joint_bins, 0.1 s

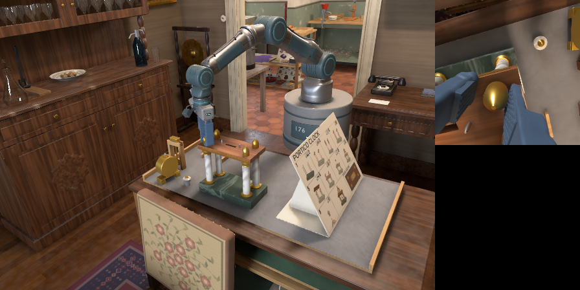R joints 15 54 59 0 68 -163, 722 -184 237, 0 1 -100, -54 -84 0, 35. Torso joints 299. Base. Camera 1615 543 796, -71 -54 -45, -58 82 -6

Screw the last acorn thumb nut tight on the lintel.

128 128 128 128 128 125 98 128 128 128 128
